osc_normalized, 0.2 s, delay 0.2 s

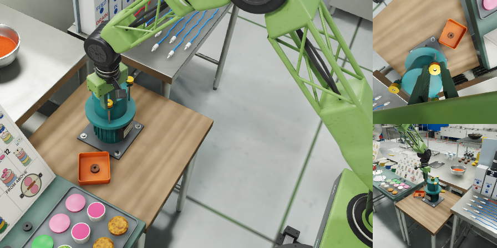R 885 61 234, 0 0 -100, 27 96 0, 23. Base. Camera 417 723 1190, 19 -59 -78, -88 -45 12

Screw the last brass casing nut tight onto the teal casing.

[-0.001, -0.001, -0.002, 0.000, 0.000, -0.481, 1.00, 0.000, 0.000, 0.000]
